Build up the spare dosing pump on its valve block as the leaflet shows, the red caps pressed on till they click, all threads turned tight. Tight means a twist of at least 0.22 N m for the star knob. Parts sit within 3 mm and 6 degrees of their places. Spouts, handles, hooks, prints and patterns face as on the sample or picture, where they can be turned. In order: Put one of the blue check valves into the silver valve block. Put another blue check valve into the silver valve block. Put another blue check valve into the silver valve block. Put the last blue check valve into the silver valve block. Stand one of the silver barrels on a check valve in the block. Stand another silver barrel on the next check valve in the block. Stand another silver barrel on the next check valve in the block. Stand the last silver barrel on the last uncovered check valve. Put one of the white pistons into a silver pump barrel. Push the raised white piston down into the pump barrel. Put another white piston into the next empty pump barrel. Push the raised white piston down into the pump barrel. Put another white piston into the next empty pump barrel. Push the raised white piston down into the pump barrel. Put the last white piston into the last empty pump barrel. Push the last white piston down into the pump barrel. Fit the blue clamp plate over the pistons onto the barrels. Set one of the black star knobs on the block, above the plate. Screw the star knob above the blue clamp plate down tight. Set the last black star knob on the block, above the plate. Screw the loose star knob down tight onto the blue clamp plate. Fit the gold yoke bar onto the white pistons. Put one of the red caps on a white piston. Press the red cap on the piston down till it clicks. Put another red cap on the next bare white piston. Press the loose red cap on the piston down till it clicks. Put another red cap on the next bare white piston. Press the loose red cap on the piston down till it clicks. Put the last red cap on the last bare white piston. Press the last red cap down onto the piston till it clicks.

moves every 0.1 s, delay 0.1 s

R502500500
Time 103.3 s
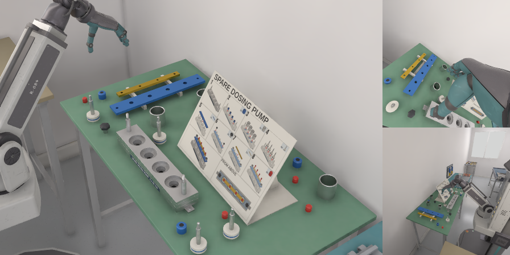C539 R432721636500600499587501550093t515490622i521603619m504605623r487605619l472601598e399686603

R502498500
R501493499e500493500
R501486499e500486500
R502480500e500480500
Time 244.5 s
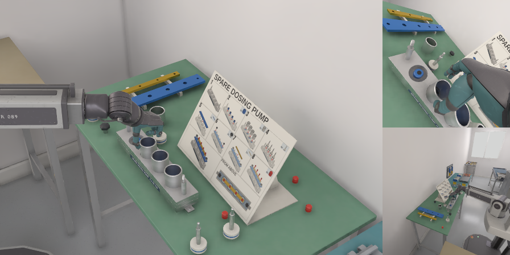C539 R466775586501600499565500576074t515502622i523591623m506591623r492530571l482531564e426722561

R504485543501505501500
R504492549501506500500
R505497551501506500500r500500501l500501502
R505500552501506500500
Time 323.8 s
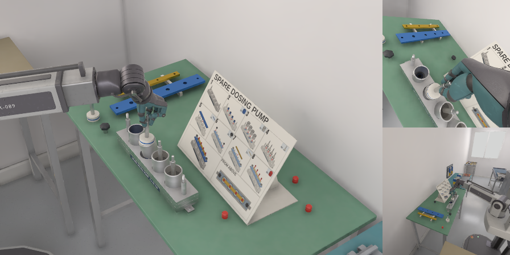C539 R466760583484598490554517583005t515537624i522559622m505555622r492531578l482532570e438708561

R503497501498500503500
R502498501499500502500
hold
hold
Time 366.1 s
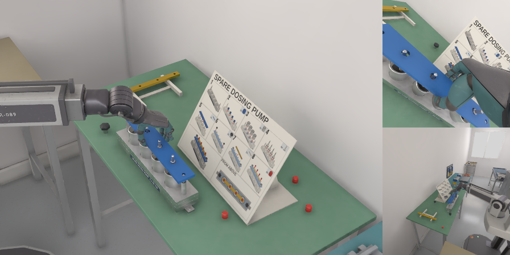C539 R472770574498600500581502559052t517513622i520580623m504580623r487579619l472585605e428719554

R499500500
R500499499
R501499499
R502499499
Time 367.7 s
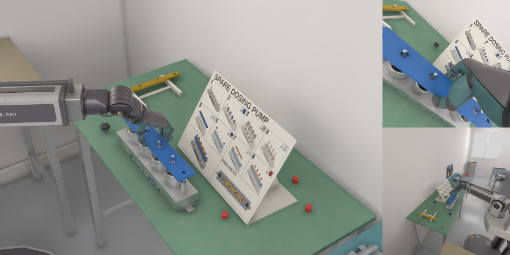C539 R471771574498600498581502559052t517513623i520580623m504580623r488580619l472585605e427719554

R501501500
R501504501
R500507501
R500509500
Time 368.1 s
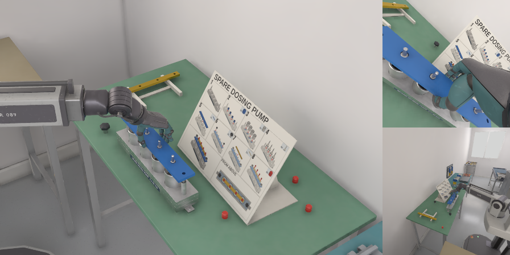C539 R471773574499600498581502559052t517513623i520580623m504580623r488579619l472585605e427720554

R501509500
R501508500
R501508501
R501507500
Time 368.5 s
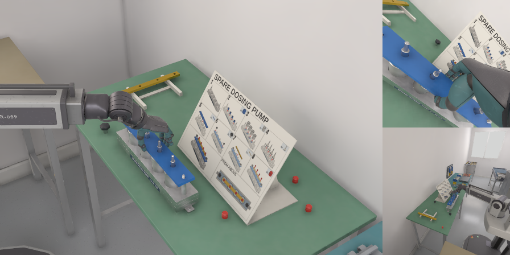C539 R471777574499600498581502559052t517513623i520580623m504580623r488579619l472585605e427724554

R501506500
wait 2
Rt500527494i500485499m500490498r500496500
Rt500509499i500495500m500497500r500499500
Rt500499500i500501500m500501500r500501500
Rl500501500
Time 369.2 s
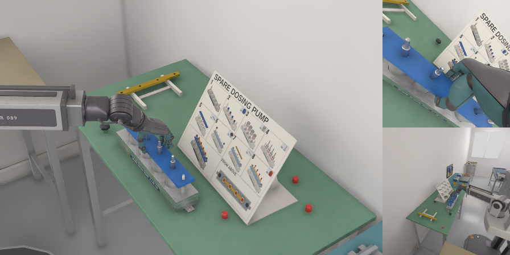C539 R471778574499600498581502558055t517511623i520581623m503581623r488580619l472585605e427725554

Ri500501500m500501500r500501500l500502500
R500500500t500500499i500501500m500501500r500501500
R500496500t500498500i500503500m500503500r500503500l500503499
R501493501t499493499i500508499m500508499r500508500l500505498
R501489501t498490500i501511499m500510500r500511500l500508497
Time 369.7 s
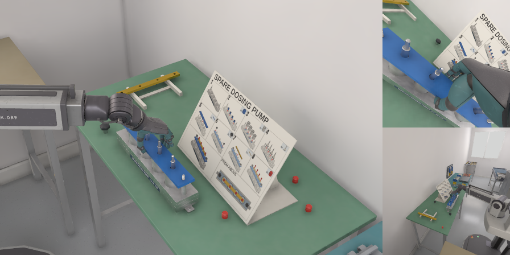C539 R471776574499600498581502558062t517508622i520586623m503585623r487584619l472589604e427723555

R501488500t498493500i501509499r500510500
R501490500t499497500l500503499
R501493500i500501500r500502500
Ri500499500m501501500l500499501
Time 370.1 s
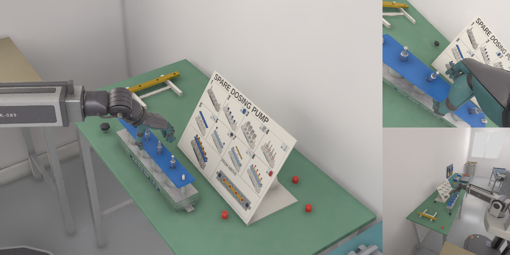C539 R471772574499600498581502558077t515502622i521594622m503592623r487593619l472595602e427720555

hold
hold
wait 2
Rt500497500i501503499m500502500r500494500l501498501
Rt500493500i502507498m501506500r500473497l502484504
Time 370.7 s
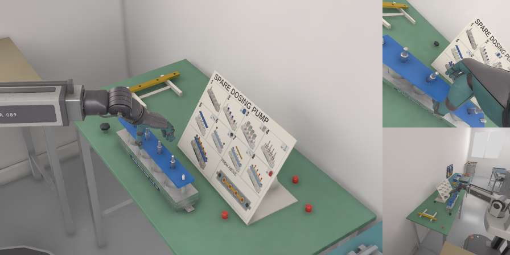C539 R471772574499600498581502558076t515502622i521593622m504593623r487593619l472594603e427720554

Rt500490500i502509498m502510500r501454483l505460498
Rt500491500i502508498m502510500r503450468l508447479
Rr504464463l508457466
Rl506478470
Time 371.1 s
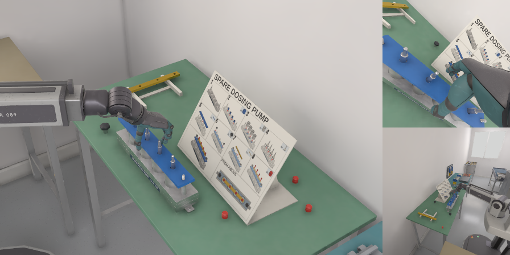C539 R471772574499600498581502558093t515491622i523603619m506603623r489542598l477547596e427720555

Rl504488476
Rr500499496l504494484
R499499500r500500498l502499496
R499499503500501500500t500504500i500497501m500497500l501500501
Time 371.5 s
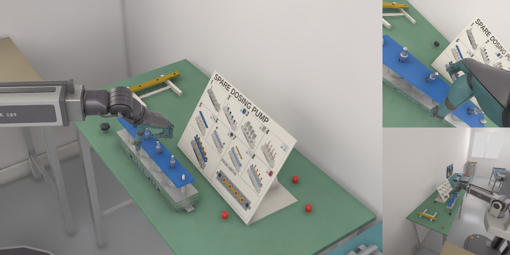C539 R471772574498600498581503559093t515490622i524604619m506605623r491531579l481532569e427720554

R495497508500502500500t500507500i500494502m500493500
R492494517500503500500t500510500i500491503m500490500
R490491526500504500500t500511500i500490503m500489500l500500501
R495493536500506500500t500511500i500490502m500489500
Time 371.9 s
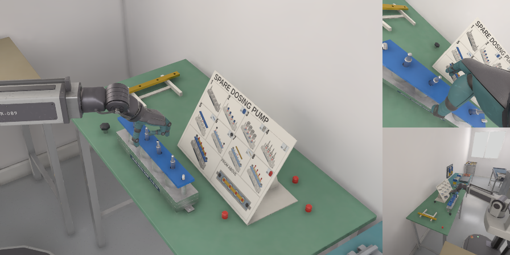C539 R468770579498600498583503556083t515498622i524597621m506597623r491532578l482532570e423718561

R504497545501508500500t500511500i500489501m500489500
R515503548501510500500t500511500i500495501m500496500r500499498l501500500
R524509547501512500500t500497500r500500499l500500501
R528513543501514499500t500497500i500498500m500499500
